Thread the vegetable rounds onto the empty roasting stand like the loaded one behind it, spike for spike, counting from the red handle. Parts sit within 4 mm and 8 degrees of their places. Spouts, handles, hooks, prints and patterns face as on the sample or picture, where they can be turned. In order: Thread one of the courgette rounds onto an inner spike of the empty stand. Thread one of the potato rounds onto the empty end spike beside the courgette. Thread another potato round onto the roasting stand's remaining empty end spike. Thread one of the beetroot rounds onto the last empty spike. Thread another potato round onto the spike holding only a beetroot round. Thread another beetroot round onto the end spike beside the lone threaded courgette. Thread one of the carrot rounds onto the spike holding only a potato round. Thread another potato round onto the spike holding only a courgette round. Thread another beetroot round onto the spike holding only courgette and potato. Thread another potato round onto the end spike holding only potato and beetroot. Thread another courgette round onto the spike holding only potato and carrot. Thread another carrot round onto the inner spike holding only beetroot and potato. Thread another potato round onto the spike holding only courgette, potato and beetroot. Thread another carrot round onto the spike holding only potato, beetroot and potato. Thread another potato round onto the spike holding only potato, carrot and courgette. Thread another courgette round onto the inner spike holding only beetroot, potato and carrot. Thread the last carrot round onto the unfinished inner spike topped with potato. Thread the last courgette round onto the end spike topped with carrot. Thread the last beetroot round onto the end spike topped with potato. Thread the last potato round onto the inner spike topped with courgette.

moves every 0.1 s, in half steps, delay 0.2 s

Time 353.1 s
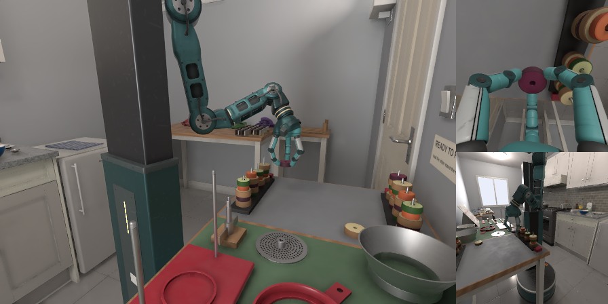C514 R552559463500600500434501575039t500474652i525514652m475514652e479523460

R452486586501486502500
R465500561501490502500
R479512537501494502500
R490512516
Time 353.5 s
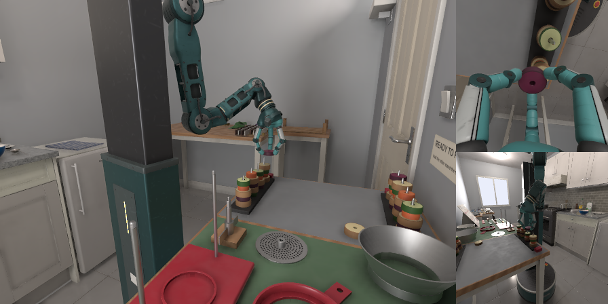C514 R540555483500600500426501567039t500474652i525514652m475514652e477523461

hold
hold
hold
R502508499
